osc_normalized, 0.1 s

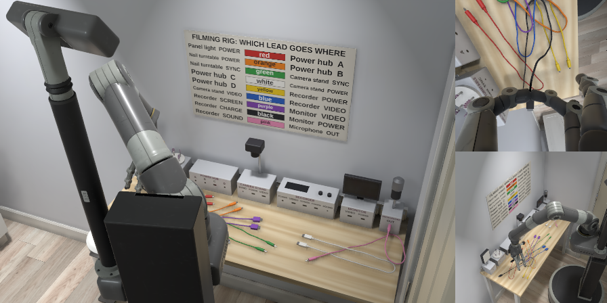R 567 279 147, 3 10 -99, -84 54 3, 0, tips 0 -13 158, 30 94 176, 0 8 161, -30 94 177. Base. Camera -809 -318 1312, 79 17 -59, 16 -99 -6

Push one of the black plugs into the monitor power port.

[-0.063, -0.116, 0.132, 0.006, 0.001, 0.034, 0.99, 0.000, 0.000, 0.000, 0.000, 0.000, 0.000, 0.000, 0.000, 0.000, 0.000, 0.000, 0.000, 0.000, 0.000, 0.000]
